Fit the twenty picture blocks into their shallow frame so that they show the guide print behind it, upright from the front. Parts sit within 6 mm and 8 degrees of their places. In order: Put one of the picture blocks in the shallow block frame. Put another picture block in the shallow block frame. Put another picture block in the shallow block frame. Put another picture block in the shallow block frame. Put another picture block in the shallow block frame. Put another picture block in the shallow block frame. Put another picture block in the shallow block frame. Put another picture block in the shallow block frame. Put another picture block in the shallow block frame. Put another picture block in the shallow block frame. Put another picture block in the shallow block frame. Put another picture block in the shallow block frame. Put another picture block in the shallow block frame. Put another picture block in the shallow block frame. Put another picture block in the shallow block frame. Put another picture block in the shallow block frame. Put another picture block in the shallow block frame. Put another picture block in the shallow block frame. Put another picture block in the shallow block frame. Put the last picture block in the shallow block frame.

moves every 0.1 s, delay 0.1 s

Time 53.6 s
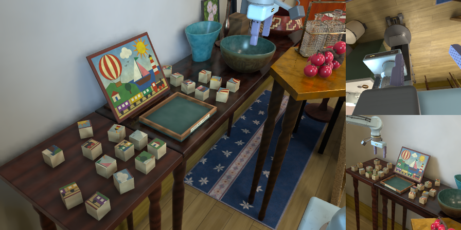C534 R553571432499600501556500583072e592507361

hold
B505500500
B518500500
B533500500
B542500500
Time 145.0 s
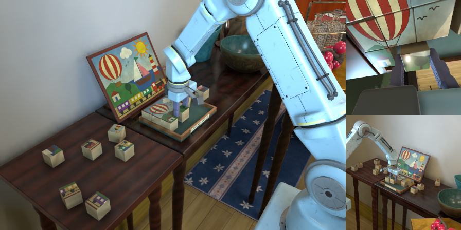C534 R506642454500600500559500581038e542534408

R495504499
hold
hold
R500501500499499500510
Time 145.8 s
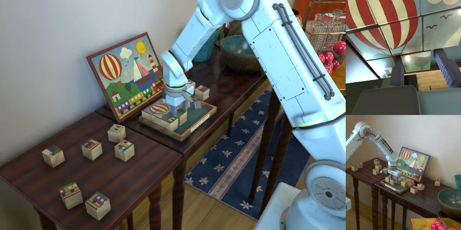C534 R505644453500600500558500581048e540535409

R500493500
R500485500
R500477500
R500474500
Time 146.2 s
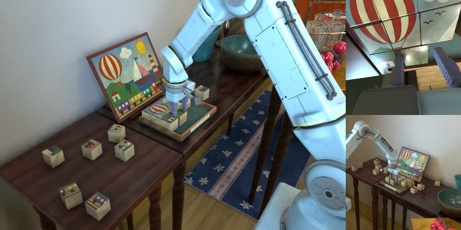C534 R505640453500600500558500581048e541534407

R500478500
R498486499
R493494497500497500500
R486498493500492500500
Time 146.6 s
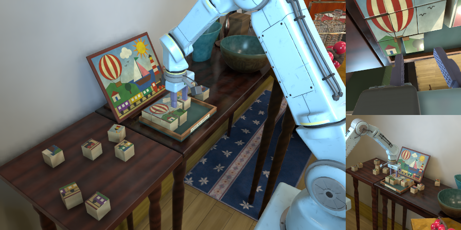C534 R504632453500600500558500582048e544530404

R475500486500486500500
R465501479500480500500
R454500473500475500500
R448500470500472501500
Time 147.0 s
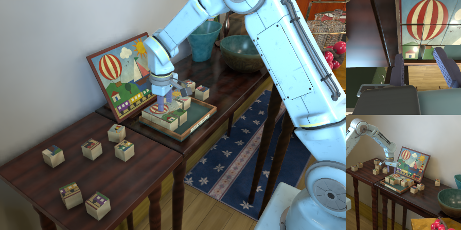C534 R491631445500600500536500593048e540531402

R446500469500470501500
R447500470500470500500
R446500468500470500500
R446500469500471500500
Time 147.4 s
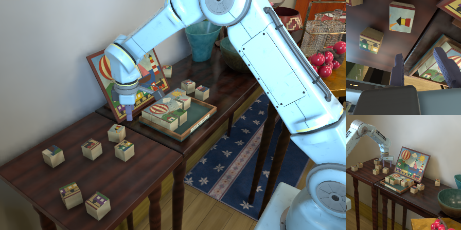C534 R465631429500600500485500599048e527538398

R446500469500470501500
R446502468500470501500
R448505468500471500500
R448508469500471500500
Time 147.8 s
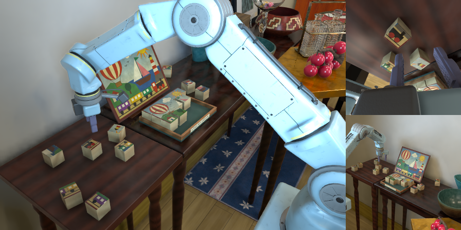C534 R444631417500600500447500585048e517545395

R455511474500475500500
R465510480500480501500
R475508485500487501500
R486505492500493500500
